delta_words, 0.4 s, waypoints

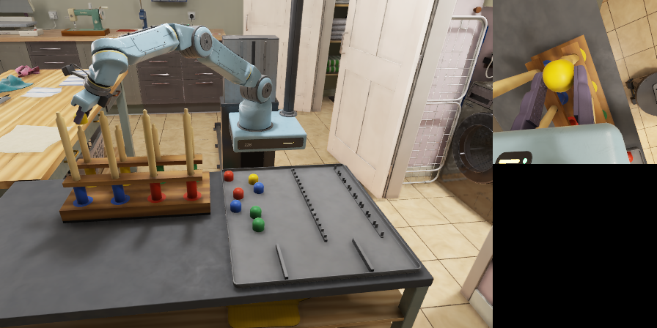R -457 348 891, -54 84 4, 7 0 100, 32. Base. Camera 1478, 1 49 87, 100 -1 0

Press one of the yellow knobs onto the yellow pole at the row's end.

R left 10 down 11 away 1 tipaway 0 close 32 B500500500
